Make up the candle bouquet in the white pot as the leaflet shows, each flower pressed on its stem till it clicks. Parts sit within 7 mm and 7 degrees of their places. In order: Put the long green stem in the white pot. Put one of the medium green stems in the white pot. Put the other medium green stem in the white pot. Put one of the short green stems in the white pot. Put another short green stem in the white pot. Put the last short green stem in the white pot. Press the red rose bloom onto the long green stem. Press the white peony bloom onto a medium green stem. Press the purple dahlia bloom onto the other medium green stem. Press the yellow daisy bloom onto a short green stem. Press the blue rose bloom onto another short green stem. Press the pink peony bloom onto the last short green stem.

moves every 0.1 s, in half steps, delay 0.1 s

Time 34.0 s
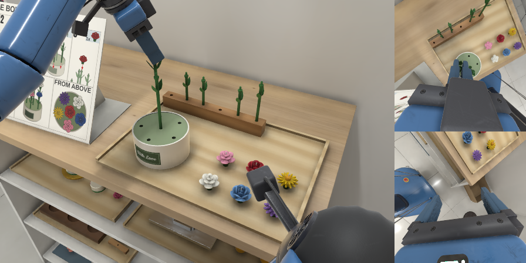C538 R528599307505588548578466553094e477557216 L477576409539590519539503408009e423560334

L501516502499502503500
L503518501
L500514500
L500516500
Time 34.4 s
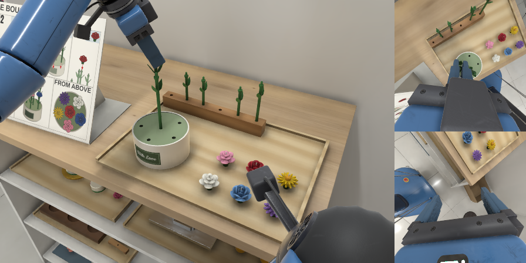C538 R528599307505588548578466553094e477557216 L478579409538591518538503407009e424560333

L500520500
L498532501
L498542501
L498542501497498499500
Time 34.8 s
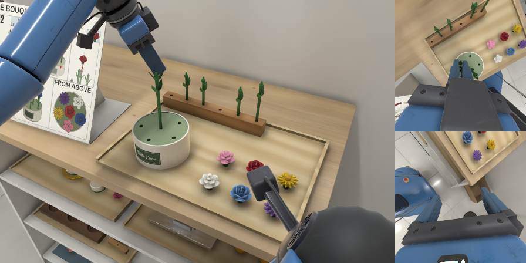C538 R528599307505588548578466553094e477557216 L478584409538591518538503407009e423560332

L499532503
L498516501500500500500
L499504498
hold
